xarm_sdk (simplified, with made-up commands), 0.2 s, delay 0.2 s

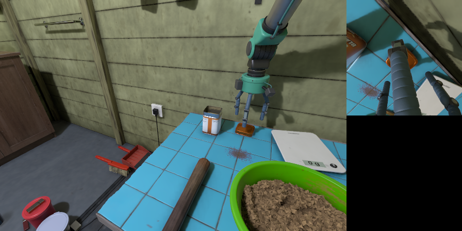R 925 99 62, 0 0 -100, 93 -38 0, 109. Camera 238 291 451, 86 18 -48, 18 -98 -5
arm.set_servo_cartesian([925.5, 99.0, 61.8, 179.9, 0.0, 67.9])
arm.set_gripper_position(721)

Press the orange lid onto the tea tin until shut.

arm.set_servo_cartesian([925.2, 100.1, 20.5, 180.0, 0.1, 67.9])
